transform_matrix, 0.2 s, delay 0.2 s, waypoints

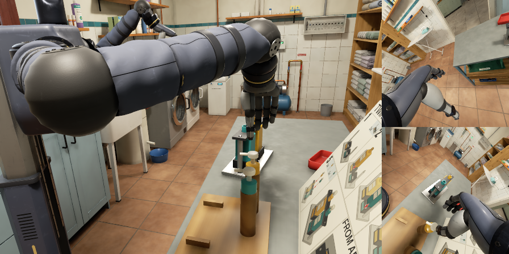R 498 -293 214, 0 0 -100, 48 88 0, 49, tips 15 15 125, 21 79 126, 4 78 126, -13 79 122, -28 81 109. L 418 446 346, 0 0 -100, -100 0 0, 96, tips 15 12 123, 21 -106 124, 4 -106 125, -13 -107 122, -28 -104 102. Base. Camera 250 -839 425, 18 93 -32, 98 -21 -5
right matrix: -0.875 0.484 0.002 0.498 0.484 0.875 -0.002 -0.293 -0.003 -0.001 -1.000 0.214; gripper: 0.049; thumb: 0.015 0.015 0.125; index: 0.021 0.079 0.126; middle: 0.004 0.078 0.126; ring: -0.013 0.079 0.122; little: -0.028 0.081 0.109
left matrix: -0.001 -1.000 0.000 0.418 -1.000 0.001 -0.001 0.446 0.001 0.000 -1.000 0.346; gripper: 0.096; thumb: 0.015 0.012 0.123; index: 0.021 -0.106 0.124; middle: 0.004 -0.106 0.125; ring: -0.013 -0.107 0.122; little: -0.028 -0.104 0.102
base: 0.000 0.000 0.000

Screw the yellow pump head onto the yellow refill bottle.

right matrix: -0.937 0.351 0.002 0.490 0.351 0.937 -0.002 -0.312 -0.003 -0.001 -1.000 0.188; little: -0.028 0.081 0.110
left matrix: -0.001 -1.000 0.000 0.417 -1.000 0.001 0.000 0.446 0.000 0.000 -1.000 0.345
